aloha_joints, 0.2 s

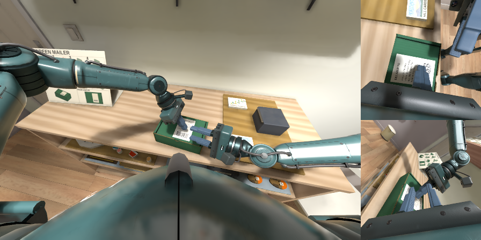R joints 77 63 -121 137 -62 -26 50, 350 -51 152, 49 85 -18, 36 -1 93, 30. L joints 97 23 -114 95 121 -48 -54, 418 -20 103, -18 -46 -87, -94 35 1, 0. Torso joints 438. Base. Head -1 50. Camera 107 -1 512, 65 -1 -76, -1 -100 0
[1.697, 0.400, -1.986, 1.666, 2.108, -0.843, -0.945, 0.00, 1.349, 1.093, -2.118, 2.385, -1.086, -0.448, 0.873, 0.27, 0.438, 0.000, 0.000, 0.000, -0.009, 0.864]

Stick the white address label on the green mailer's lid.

[1.714, 0.426, -2.023, 1.741, 2.086, -0.795, -0.912, 0.00, 1.342, 1.090, -2.117, 2.379, -1.096, -0.449, 0.879, 0.27, 0.440, 0.000, 0.000, 0.000, -0.009, 0.864]
